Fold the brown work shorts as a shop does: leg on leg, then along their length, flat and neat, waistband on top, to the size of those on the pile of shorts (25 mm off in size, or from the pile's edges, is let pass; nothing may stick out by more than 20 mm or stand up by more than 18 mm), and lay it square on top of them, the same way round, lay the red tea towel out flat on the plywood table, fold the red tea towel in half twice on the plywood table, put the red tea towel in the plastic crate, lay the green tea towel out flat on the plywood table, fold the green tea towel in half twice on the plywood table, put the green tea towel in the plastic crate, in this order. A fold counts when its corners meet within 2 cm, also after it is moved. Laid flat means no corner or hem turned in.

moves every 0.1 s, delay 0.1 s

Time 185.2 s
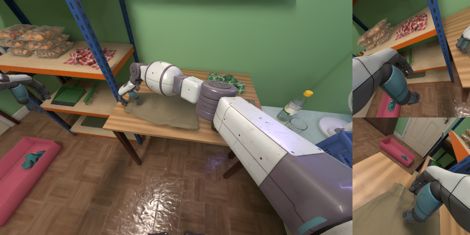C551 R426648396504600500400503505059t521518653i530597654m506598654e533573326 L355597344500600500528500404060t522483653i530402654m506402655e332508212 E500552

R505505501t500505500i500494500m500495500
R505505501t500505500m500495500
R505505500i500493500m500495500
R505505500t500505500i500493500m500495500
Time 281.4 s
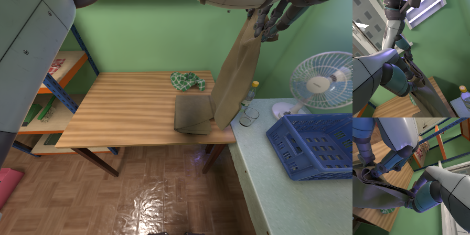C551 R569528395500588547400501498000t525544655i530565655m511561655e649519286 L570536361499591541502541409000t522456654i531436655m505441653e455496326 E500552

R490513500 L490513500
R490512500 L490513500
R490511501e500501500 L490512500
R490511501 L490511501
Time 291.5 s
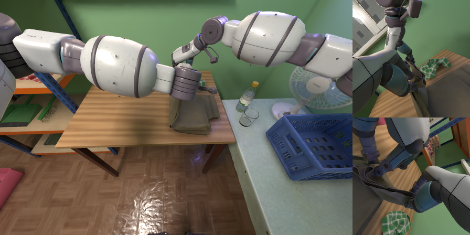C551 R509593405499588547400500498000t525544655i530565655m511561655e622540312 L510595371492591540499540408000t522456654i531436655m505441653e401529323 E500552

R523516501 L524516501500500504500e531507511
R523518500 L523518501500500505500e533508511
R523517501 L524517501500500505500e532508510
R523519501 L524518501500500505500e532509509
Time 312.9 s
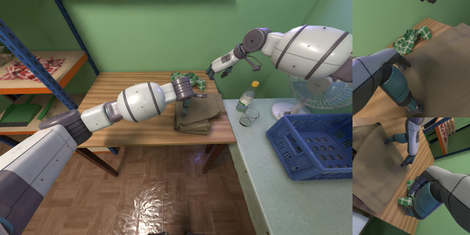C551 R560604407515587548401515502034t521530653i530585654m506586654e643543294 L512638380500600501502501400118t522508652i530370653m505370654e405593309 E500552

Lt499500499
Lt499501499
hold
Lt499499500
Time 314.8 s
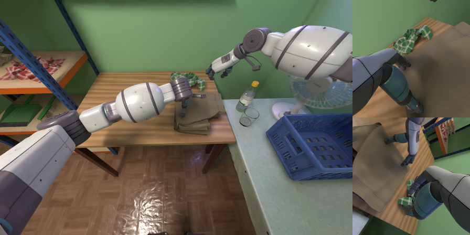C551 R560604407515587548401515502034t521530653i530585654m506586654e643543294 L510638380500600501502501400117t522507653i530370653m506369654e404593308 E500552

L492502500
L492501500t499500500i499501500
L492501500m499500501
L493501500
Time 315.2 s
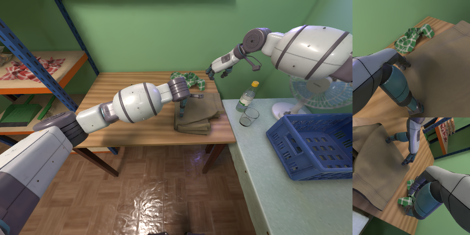C551 R560604407515587548401515502034t521530653i530585654m506586654e643543294 L508638379500600501502501400118t523508652i530371653m506369654e401593307 E500552

L494502500m499501501e494497499
L494501500
L495501500
Lt498499500
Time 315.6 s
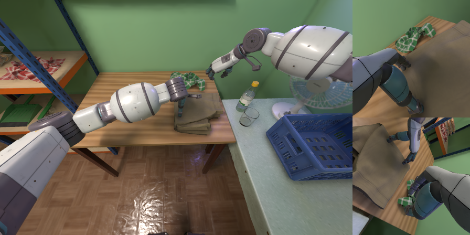C551 R560604407515587548401515502034t521530653i530585654m506586654e643543294 L506638379500600501502501400117t523508652i530371653m506370655e399592307 E500552

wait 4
Li501502500
Li501503501
Li500504501
Li500505501m498501499
Li500505501
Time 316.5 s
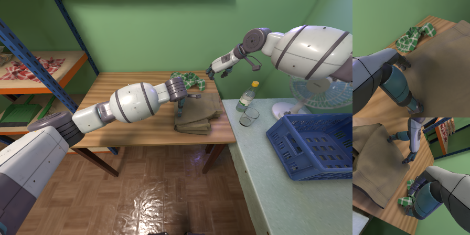C551 R560604407515587548401515502034t521530653i530585654m506586654e643543294 L505638379500600501502501400115t522507652i530374654m506370655e399592306 E500552

Li500505501
Li500505501m499500500
Li500506502
Li500507502m500499501
Lt499500500
Lt499501500
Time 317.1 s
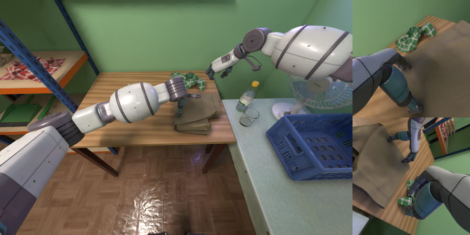C551 R560604407515587548401515502034t521530653i530585654m506586654e643543294 L505638379500600501503501400112t522507652i530380656m505370654e399592306 E500552

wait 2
Li500502501
L499502500m500499500
Li499502500
Li499501500m501500500
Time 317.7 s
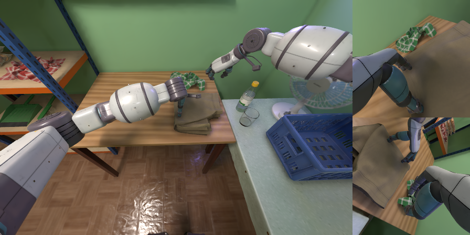C551 R560604407515587548401515502034t521530653i530585654m506586654e643543294 L505638379500600501503501400112t522508652i530382657m505370655e399592306 E500552

Li499499499
hold
Li500498499
hold
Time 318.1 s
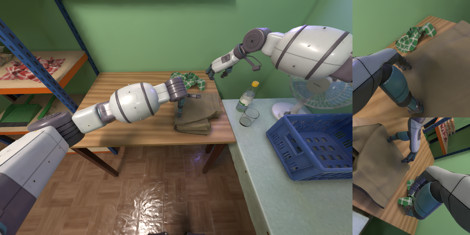C551 R560604407515587548401515502034t521530653i530585654m506586654e643543294 L505638379500600501503501400112t522508652i529380656m506370655e399592306 E500552

Lm500500499
Li500501500
Li499502501
Li499503501
Li499502501
hold
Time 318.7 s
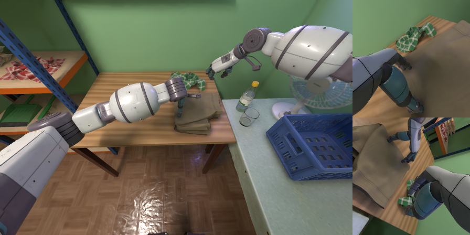C551 R560604407515587548401515502034t521530653i530585654m506586654e643543294 L505638379500600501503501400112t522508652i529381656m506370654e399592306 E500552

Lm500500501
hold
Li500500499m499500501
Li500499499
Li500498499
Li500500501
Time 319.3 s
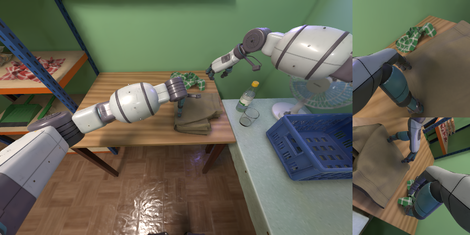C551 R560604407515587548401515502034t521530653i530585654m506586654e643543294 L505638379500600501503501400113t522508652i530380655m505370655e399592306 E500552

Li500501501
Li500501500
hold
Li500499499m500500499
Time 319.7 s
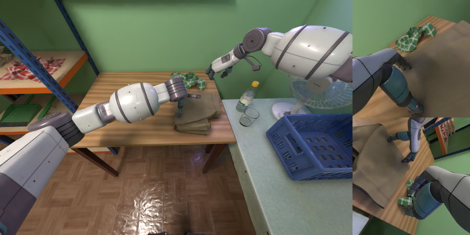C551 R560604407515587548401515502034t521530653i530585654m506586654e643543294 L505638379500600501503501400113t522508652i530380656m505370655e399592306 E500552

hold
hold
Li499502501
Li499503501
Lm501500501
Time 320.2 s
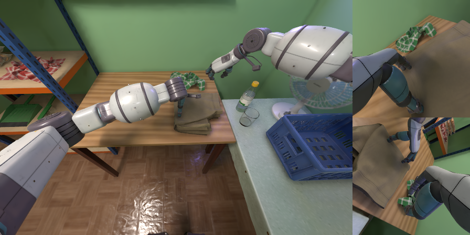C551 R560604407515587548401515502034t521530653i530585654m506586654e643543294 L505638379500600501503501400113t522508652i529380656m506370654e399592306 E500552

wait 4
L498502500499499500500
L497502500499498500500i500502500
L496502500500498500500m499499499
L495502500500498500500
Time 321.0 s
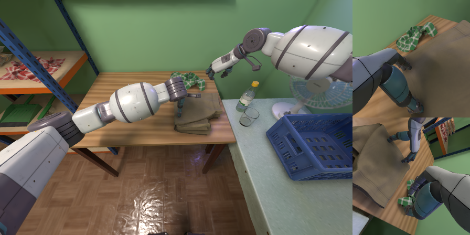C551 R560604407515587548401515502034t521530653i530585654m506586654e643543294 L505638379500600500504500400112t522508652i529381656m507370655e399592306 E500552

L495502500500498500500i500502501
L496501500499498500500i500502501m499500500
L498498500
L499493500i499501500
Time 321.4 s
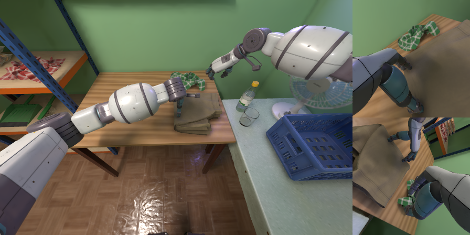C551 R560604407515587548401515502034t521530653i530585654m506586654e643543294 L504638379500600501506501400112t522508652i530382656m506369654e398593306 E500552

L500484500
L499476499500502500500t499502500i500499500
L492471493500507500500t500505500i500491498m501500500e485484501
L484470485500512500500t500505500i501489498e471481494
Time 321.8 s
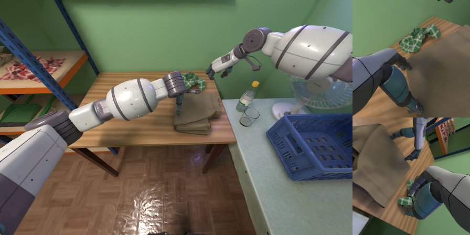C551 R560604407515587548401515502034t521530653i530585654m506586654e643543294 L503631379500600500505500400114t521510652i529381656m505369654e398591307 E500552

L478471479501515500500i500491498e462481487
L476474474503517499500e457484480
L473479473504517499500e453485474
L471484473504517499500i500499500e452485469
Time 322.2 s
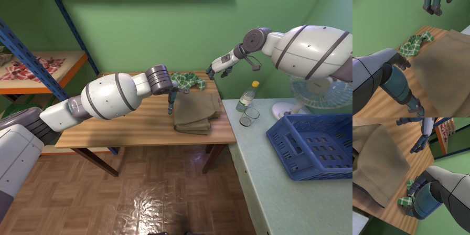C551 R560604407515587548401515502034t521530653i530585654m506586654e643543294 L494620370501600504483504401119t521514652i530371654m506369654e384584302 E500552

L472489473504517499500e454485466
L474493474504517498500
L477495476503517497500
L480496479503515497500
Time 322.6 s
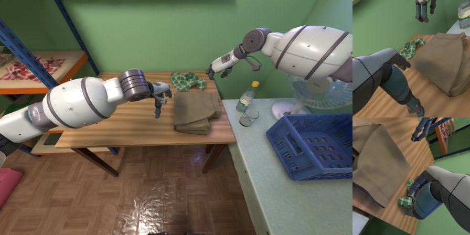C551 R560604407515587548401515502034t521530653i530585654m506586654e643543294 L484616360504599510461511409119t521514652i529372654m506369654e366578289 E500552

L486498485503512498500
L491500490502509498500
L496501496501505499500
hold
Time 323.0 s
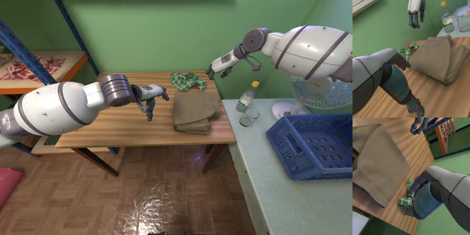C551 R560604407515587548401515502034t521530653i530585654m506586654e643543294 L479615354508599513447516416119t521514652i529372654m506369654e355574278 E500552

hold
hold
hold
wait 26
L506500503499499500500
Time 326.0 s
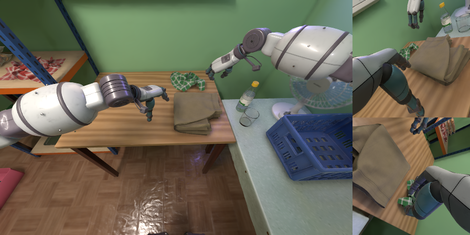C551 R560604407515587548401515502034t521530653i530585654m506586654e643543294 L479615354508599513447515417119t521514652i529372654m506369654e355574277 E500552

L513500506499497500500
L522500510498494501500
L526501512498493501500
L529502513498492501500e531510530
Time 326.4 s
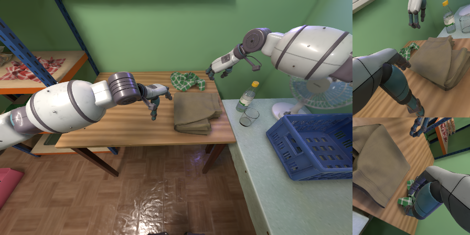C551 R560604407515587548401516502034t521530653i530585654m506586654e643543294 L485615357507599511452513413119t521514652i529372654m506369654e359576282 E500552

L528503513498492501500
L527502513498492501500
L527502513498493501500
L527503513499493501500
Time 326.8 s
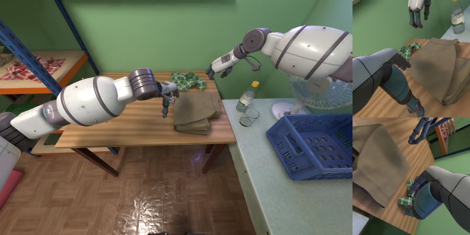C551 R560604407515587548401516502034t521530653i530585654m506586654e643543294 L496616362505600508461510408119t521514652i529372654m506369654e372581294 E500552

L526504513499492501500
L526505512498492501500e533506521
L526505513498492501500e533504521
L526505513498493501500e533504519
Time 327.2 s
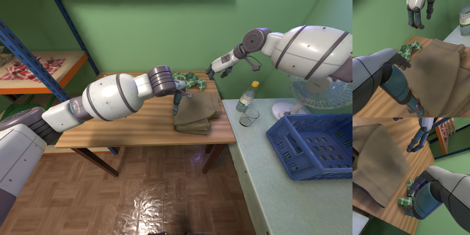C551 R560604407515587548401516502034t521530653i530585654m506586654e643543294 L506618367503600506472506404119t521514652i529372654m506369654e386584303 E500552

L525505513498493501500e533505517
L524505513499492501500e533504515
L524506512499492501500
L524508512499493500500
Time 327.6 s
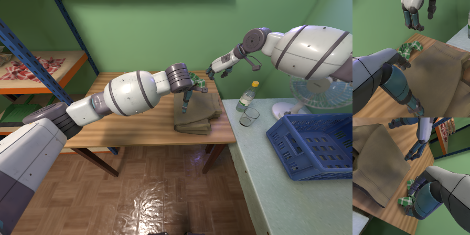C551 R560604407515587548401516502034t521530653i530585654m506586654e643543294 L516620373501600503482503402119t521514652i529372654m506369654e399586310 E500552

L523510513499493500500
L523513513499493500500
L523514512499493500500
L521515511500494500500e527504507
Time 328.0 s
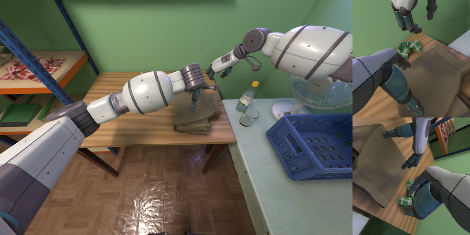C551 R560604407515587548401516502034t521530653i530585654m506586654e643543294 L526624378501600501492501400119t521514652i529372654m506369654e412588314 E500552

L517514510500494500500
L513511508500496500500
L510508506500497500500
L505508504
